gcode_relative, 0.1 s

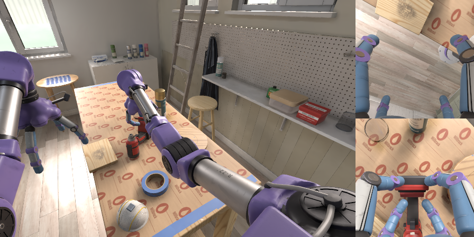R 808 -398 1043, 19 -25 -95, -97 11 -23, 62, tips 0 -44 177, 44 -1 177, 0 37 175, -37 0 175. L 737 6 1139, 0 0 -100, -42 -91 0, 195, tips 0 110 179, 110 0 179, 0 -110 179, -110 0 179. Camera 90 -56 1551, 66 -52 -54, -62 -78 0

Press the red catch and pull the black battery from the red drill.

T1 G91 G1 X-6.0 Y7.4 Z0.0 A0.0 B0.0 C0.0 S62.8
T1 M100 (thumb) 0.0 -1.3 0.5
T1 M100 (index) 2.7 0.2 0.8
T1 M100 (middle) 0.0 2.3 0.8
T1 M100 (ring) -2.1 0.0 0.8
